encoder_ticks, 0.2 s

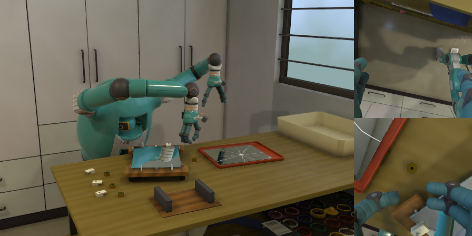R joints 140 30 -93 70 -66 85 -43, 542 64 88, 1 0 -100, 34 -94 1, 34, tips 0 -26 130, 12 25 131, -12 25 131. L joints 127 137 -70 127 -61 109 -67, 270 450 171, -1 0 -100, 0 -100 0, 126, tips 0 75 145, 12 -74 147, -12 -74 147. Torso joints 340. Base. Camera 1829 -1001 640, -77 59 -26, 61 79 0
3641,2385,992,2841,1297,3013,1561,34,0,-26,130,12,25,131,-12,25,131,3493,3604,1256,3489,1353,3290,1291,126,0,75,145,12,-74,147,-12,-74,147,340,0,0,2048

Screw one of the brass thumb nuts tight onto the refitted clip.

3615,2363,1000,2803,1275,3011,1436,34,0,-26,130,12,25,131,-12,25,131,3493,3603,1256,3489,1353,3290,1291,126,0,75,145,12,-74,147,-12,-74,147,340,0,0,2048
